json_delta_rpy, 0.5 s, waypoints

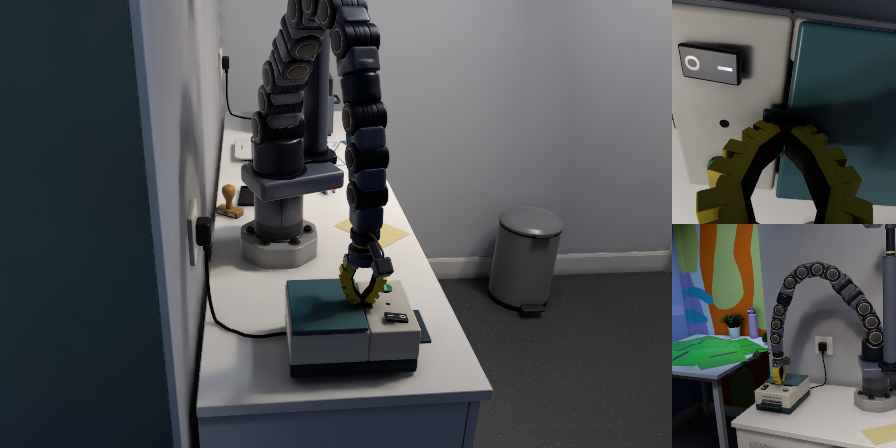R 368 -17 106, 1 0 -100, -35 -93 -1, 2. Camera 1116 -487 661, -78 44 -44, 47 88 3

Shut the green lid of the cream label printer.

{"arm": {"position": {"x": 22.2, "y": 5.8, "z": 22.2}, "rotation": {"roll": -0.3, "pitch": 0.2, "yaw": 0.0}, "grip": 0.00}}
